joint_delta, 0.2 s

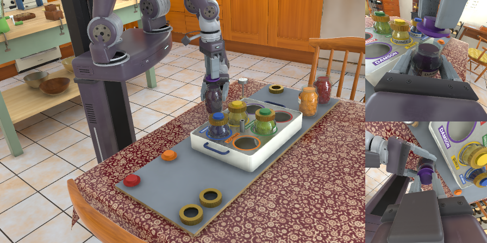R joints -20 14 30 102 0 34 -24, 393 -67 186, -1 -1 -100, 71 -71 0, 30. L joints -9 35 85 49 -73 -77 -170, 392 -72 96, 17 -97 -17, -98 -17 -1, 68. Torso joints 712. Base. Camera 796 -1200 660, -38 79 -48, 92 38 -10

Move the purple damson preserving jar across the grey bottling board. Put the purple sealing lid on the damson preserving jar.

R502518513496500473498490 L500500500500500499500490 B500500500
